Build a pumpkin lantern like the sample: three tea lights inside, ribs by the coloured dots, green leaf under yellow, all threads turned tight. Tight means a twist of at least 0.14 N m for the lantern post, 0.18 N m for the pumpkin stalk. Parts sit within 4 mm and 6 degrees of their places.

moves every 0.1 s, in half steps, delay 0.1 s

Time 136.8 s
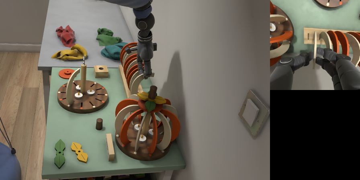C535 R532666515516598512481491598000t500488675i515510677m485509677e460541421

R488438497
R473430491
R458428483e477460471
R434428476e469454456
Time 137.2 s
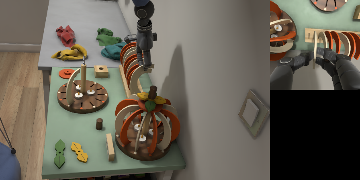C535 R528653513516598512481491598000t500488675i515510677m485509677e457535417

R415432472
R400436476498502502500
R395440485e467466456
R391440501498502502500e470464468
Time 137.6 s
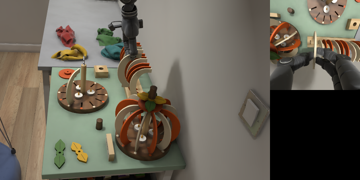C535 R510639508517598512482491598000t500488675i515510677m485509677e449526406

R390440511498504502500e472464481
R389442519e475462491
R389442521498504504500e478462497
R388444523498504504500e479462504
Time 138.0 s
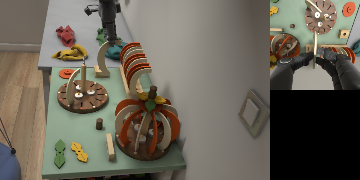C535 R488627510517598511484492598000t500488675i515510677m485509677e442517401

R386452523498504502500e481462508
R386466523498504502500e484466512
R388486523498504502500e494476517
R401518520498504504500e507496523
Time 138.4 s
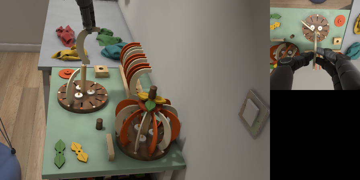C535 R464618514518598509487493599000t500488675i515510677m485509677e437507402

R417548518498504504500e521514529
R436582512e535534530
R452602510500502502500e545550532
R465610508e549564532
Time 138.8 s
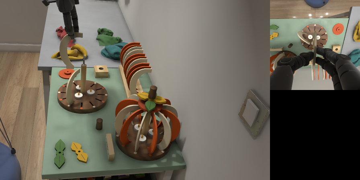C535 R449631517517598507490495599000t500488675i515510677m485509677e441508409

R469614508e550572534
R475602505e543570529
R481584504e534562520
R490562503500502500500
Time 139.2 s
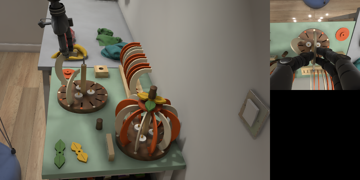C535 R443654518517598507490495599000t500488675i515510677m485509677e451521418

R494538501
R498518502
hold
R498496502
